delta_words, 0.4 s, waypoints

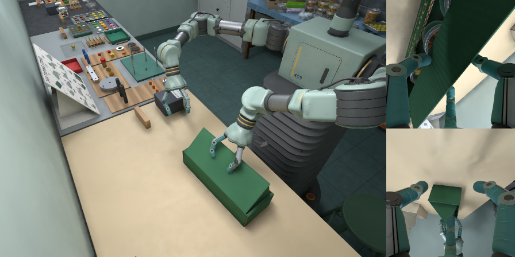R -65 669 768, 18 85 -50, 98 -11 18, 86, tips 0 -51 147, 44 26 146, -44 26 147. L 105 675 498, -35 89 -28, 18 -23 -96, 76, tips 0 46 147, 39 -23 147, -41 -23 146. Base. Camera 805, -1 72 70, 100 2 0

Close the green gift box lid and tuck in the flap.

R right 0 open 1t500500500i500500500m500500500 L right 3 down 10 away 3 tipnear 4 tipleft 5 close 2t500501499i498500500m504500500 B500500500
